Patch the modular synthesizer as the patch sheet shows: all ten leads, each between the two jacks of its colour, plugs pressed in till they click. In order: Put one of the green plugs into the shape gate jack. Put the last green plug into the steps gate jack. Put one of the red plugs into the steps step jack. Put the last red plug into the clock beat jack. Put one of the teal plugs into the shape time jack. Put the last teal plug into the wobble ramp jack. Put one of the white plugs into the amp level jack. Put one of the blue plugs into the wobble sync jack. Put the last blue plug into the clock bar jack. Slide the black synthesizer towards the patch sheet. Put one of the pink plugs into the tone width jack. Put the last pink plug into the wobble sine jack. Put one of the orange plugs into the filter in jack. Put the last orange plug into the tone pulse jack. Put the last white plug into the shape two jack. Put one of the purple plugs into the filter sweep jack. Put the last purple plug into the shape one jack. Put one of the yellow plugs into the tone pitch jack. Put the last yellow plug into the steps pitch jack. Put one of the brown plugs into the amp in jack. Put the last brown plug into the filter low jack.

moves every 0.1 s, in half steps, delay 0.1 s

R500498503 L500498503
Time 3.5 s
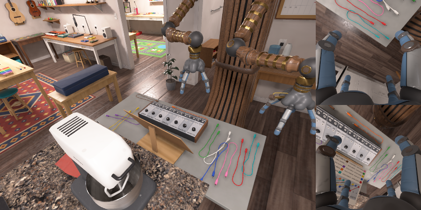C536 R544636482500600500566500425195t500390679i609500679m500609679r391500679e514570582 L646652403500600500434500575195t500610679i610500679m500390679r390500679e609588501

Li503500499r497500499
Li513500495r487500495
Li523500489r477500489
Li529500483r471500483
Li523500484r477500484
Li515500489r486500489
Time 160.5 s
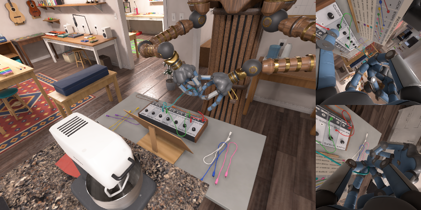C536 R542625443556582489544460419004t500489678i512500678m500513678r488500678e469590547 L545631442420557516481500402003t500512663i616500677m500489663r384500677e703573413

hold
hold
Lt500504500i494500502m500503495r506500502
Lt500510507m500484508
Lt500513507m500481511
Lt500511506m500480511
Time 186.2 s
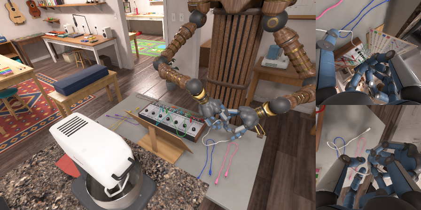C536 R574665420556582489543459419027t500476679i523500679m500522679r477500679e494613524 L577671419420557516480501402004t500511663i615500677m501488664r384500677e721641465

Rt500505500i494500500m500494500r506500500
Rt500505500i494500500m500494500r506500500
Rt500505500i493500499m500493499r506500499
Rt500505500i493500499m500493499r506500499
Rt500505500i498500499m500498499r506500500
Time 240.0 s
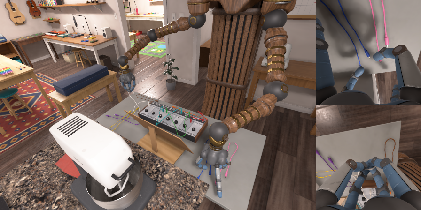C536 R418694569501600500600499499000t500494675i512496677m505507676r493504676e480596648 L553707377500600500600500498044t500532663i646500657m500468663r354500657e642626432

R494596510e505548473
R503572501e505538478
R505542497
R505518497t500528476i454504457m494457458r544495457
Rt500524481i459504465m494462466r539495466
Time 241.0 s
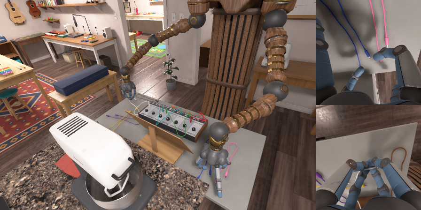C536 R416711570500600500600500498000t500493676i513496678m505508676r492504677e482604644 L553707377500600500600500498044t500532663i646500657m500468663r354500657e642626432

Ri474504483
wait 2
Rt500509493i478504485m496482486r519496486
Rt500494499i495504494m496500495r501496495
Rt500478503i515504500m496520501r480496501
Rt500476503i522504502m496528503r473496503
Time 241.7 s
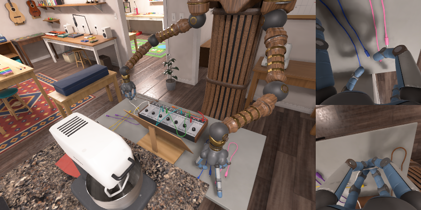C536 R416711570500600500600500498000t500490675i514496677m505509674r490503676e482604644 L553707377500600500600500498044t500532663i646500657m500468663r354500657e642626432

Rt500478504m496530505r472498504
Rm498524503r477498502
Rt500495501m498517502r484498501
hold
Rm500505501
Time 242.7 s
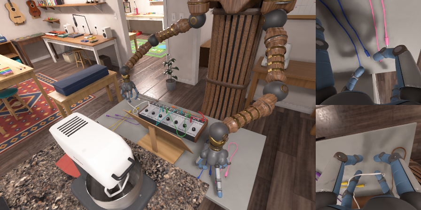C536 R416709570500600500600500498059t500464679i535500679m500543680r457499680e482604644 L553707377500600500600500498044t500532663i646500657m500468663r354500657e642626432

Rm500494499r506501499
R503498501
hold
hold
hold
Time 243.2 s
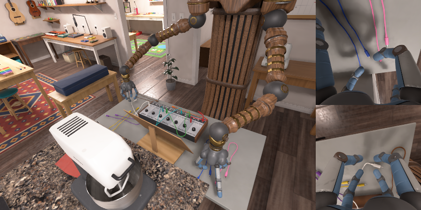C536 R416709570500600500600500498052t500464679i535500679m500537679r464500679e482604644 L553707377500600500600500498044t500532663i646500657m500468663r354500657e642626432

L499522498500502500500t500498500m500501500
L496546497500506500500t500494500m500505500
L497556499
L500550500498502501500t500495500m500505500
L501534502498502501500t500495500m500505500
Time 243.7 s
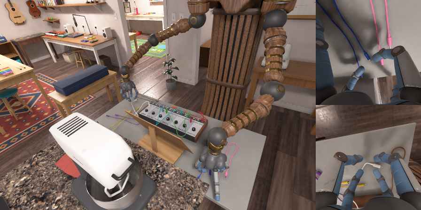C536 R416709570500600500600500498052t500464679i535500679m500536679r464500679e482604644 L552717376500600500600500495035t500526663i646500657m500472663r354500657e637627434

L504516500t500495500m500505500
L503504501t500495500m500505500
L503500501t500495500m500505500
Lt500495500m500505500
Lt500495500m500505500
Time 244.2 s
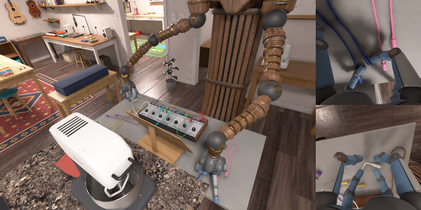C536 R416709570500600500600500498052t500464679i535500679m500536679r464500679e482604644 L552720376500600500600500494021t500519663i646500657m500479663r354500657e636628434

Lt500495500m500505500
Lt500495500m500505500
Lt500495500m500505500
Lt500495500m500505500
Lt500499499m500502499r501500500
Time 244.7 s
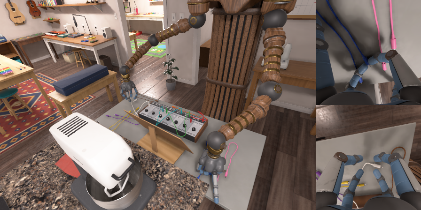C536 R416709570500600500600500498052t500464679i535500679m500536679r464500679e482604644 L552720376500600500600500494007t500512664i646500657m500485664r354500657e636628434

Lt500498497i498500502m500505496r503500503
Lt500495494i495500504m500510491r507500506
L503498501t500487488i493500506m500520482r508500506
L503494501t500480481i492500506m500530471r508500506
L505486502t500478479i492500506m501533466r508500506
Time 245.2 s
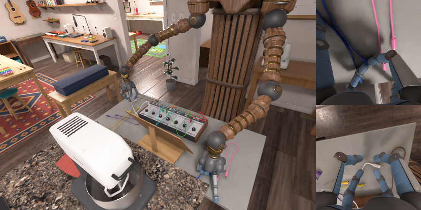C536 R416709570500600500600500498052t500464679i535500679m500536679r464500679e482604644 L552720376500600500600500494005t500511662i641500662m499487662r362500664e636628434

L508480503501498502500t500478479i492500506r508500505
L511474504504496503500t500478479i492500505r508500505e513494491
L514468506504494504500i492500505r508500505
L521462510505494506500i492500505r508500505
L526458512505492506500i492500505r508500505
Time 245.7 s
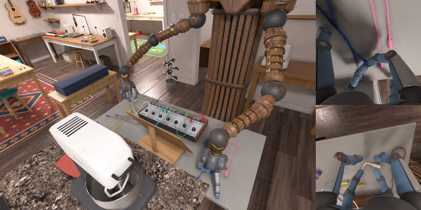C536 R416709570500600500600500498052t500464679i535500679m500536679r464500679e482604644 L554714377497600502600503498004t500510661i629500670m500487662r372500671e644629433

L533450513508490507500i491500505r509500504
L538446517511488508500
L543440519512486510500r506500502
L549434523513484509500i496500501e552512506
L554428524516484510500e555512506
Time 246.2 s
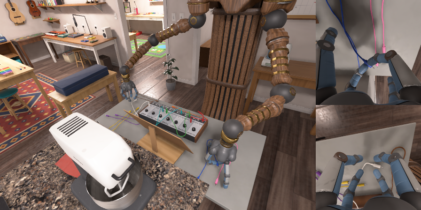C536 R416709570500600500600500498052t500464679i535500679m500536679r464500679e482604644 L563699382489599508599511510004t500510661i619500676m500487662r384500676e659634435

L560424526517482512500e553516512
L564420531520480513500
L570416532520480513500e554516518
L575414534522478513500e574498506
L578414535524478513500e596474490
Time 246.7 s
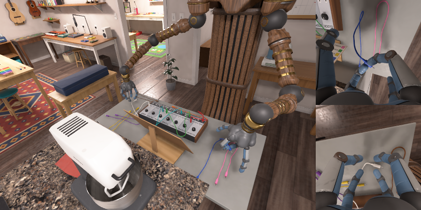C536 R416709570500600500600500498052t500464679i535500679m500536679r464500679e481604644 L580677390474595519593519530004t500510661i616500676m500487662r384500676e678639440

L579414534524478513500e610456483
L579416534527480514500e615446485
L579414534529480513500e617434489
L578412535529480513500e605442499
L575410534529480513500e586458511
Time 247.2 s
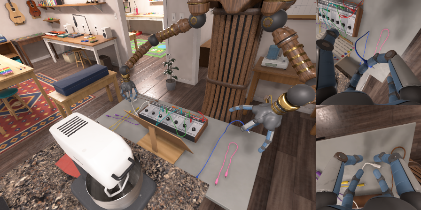C536 R416709570500600500600500498052t500464679i535500679m500536679r464500679e481604644 L600653400458585531582521554004t500510661i616500676m500487662r384500676e710626440

L570410532529482510500e576460514
L563408529528484511500e561468515
L558406527527484509500e544482516
L554410524524486508500e531486514
L548412521522488509500e527482509
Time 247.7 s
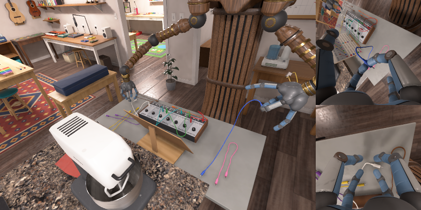C536 R417709570500600500600500498052t500464679i535500679m500536679r464500679e481604644 L617627409444572541569513571004t500510661i616500676m500487662r384500676e726620445

L542416517521490507500
L537422515519492506500
L529430514516494505500
L526436512513494505500
L520442508511494504500e515476495
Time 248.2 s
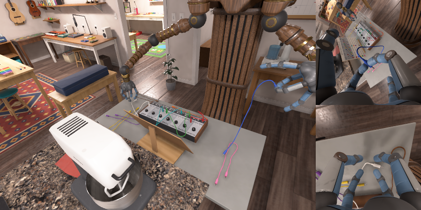C536 R417709570500600500600500498052t500464679i535500679m500536679r464500679e481604644 L626606414437562546562504578004t500510661i616500676m500487662r384500676e732615447

L514448506511496504500i499500501m499534465r500500501e513476494
L512456505508498503500
L508464503505498502500
L504472503
L501478502501500502500
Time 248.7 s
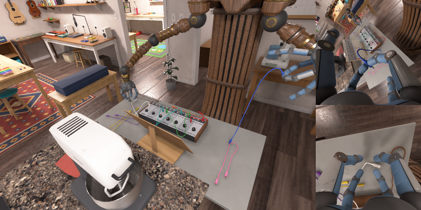C536 R417709570500600500600500498052t500464679i535500679m500536679r464500679e481604644 L629593415434558548559500581004t500510662i616500677m500487662r384500677e735609445

L503486501
L503492501
hold
hold
hold
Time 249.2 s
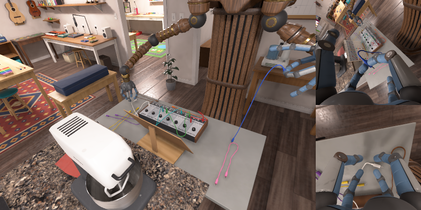C536 R417709570500600500600500498052t500464679i535500679m500536679r464500679e481604644 L629591415434558548559500581004t500510662i615500677m500487662r384500677e735608444

hold
hold
hold
hold
hold
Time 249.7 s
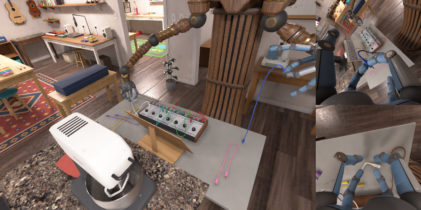C536 R417709570500600500600500498052t500464679i535500679m500536679r464500679e481604644 L629591415434557548559500581004t500510662i615500677m500487662r384500677e735608444

R501484502 L498504501
R503464501 L492510502
R507438496500502500500 L487520500
R517418485499506498500 L480528496
R535418463499510494500e486466503 L475532495
